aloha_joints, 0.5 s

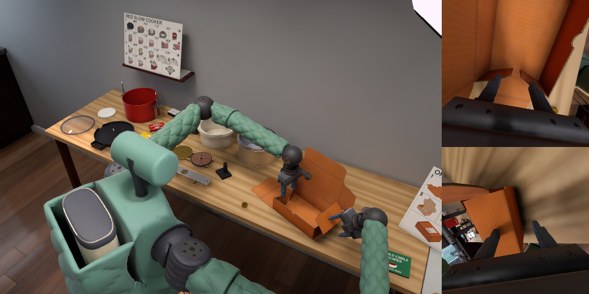R joints 72 66 -73 104 117 -71 28, 733 -325 83, -4 64 -77, 5 -77 -64, 68. L joints 96 24 -97 104 93 -83 -7, 720 -53 84, 2 0 -100, -100 -7 -2, 58. Torso joints 597. Base. Camera -215 -872 1289, 45 65 -62, 81 -58 -2
[1.678, 0.424, -1.698, 1.812, 1.619, -1.457, -0.119, 0.53, 1.258, 1.156, -1.266, 1.818, 2.051, -1.248, 0.488, 0.62, 0.597, 0.000, 0.000, 0.000]

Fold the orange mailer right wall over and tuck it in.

[1.663, 0.445, -1.703, 1.816, 1.621, -1.453, -0.138, 0.55, 1.282, 1.134, -1.291, 1.839, 2.030, -1.229, 0.532, 0.54, 0.595, 0.000, 0.000, 0.000]
